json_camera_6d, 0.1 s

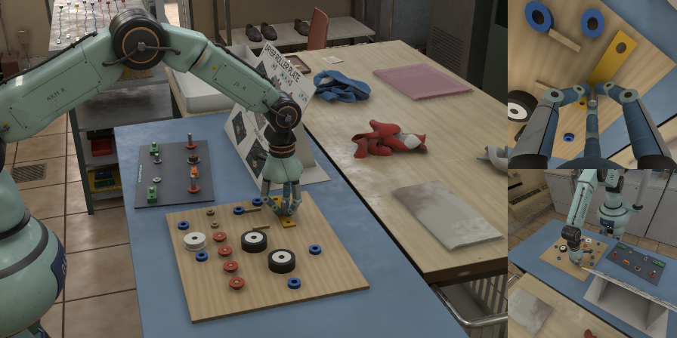R 70 94 1513, 5 88 48, 97 -16 20, 9, tips 0 -13 147, 11 6 147, -10 6 147. Base. Camera 1685, -4 -88 -47
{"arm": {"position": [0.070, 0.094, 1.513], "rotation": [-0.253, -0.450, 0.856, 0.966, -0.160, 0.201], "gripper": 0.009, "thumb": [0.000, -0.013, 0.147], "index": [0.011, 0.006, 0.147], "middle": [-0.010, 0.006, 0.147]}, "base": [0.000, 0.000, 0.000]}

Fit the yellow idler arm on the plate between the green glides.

{"arm": {"position": [0.070, 0.096, 1.514], "rotation": [-0.253, -0.450, 0.857, 0.966, -0.157, 0.203], "gripper": 0.000, "thumb": [0.000, 0.004, 0.139], "index": [-0.008, -0.004, 0.135], "middle": [0.007, -0.003, 0.136]}, "base": [0.000, 0.000, 0.000]}
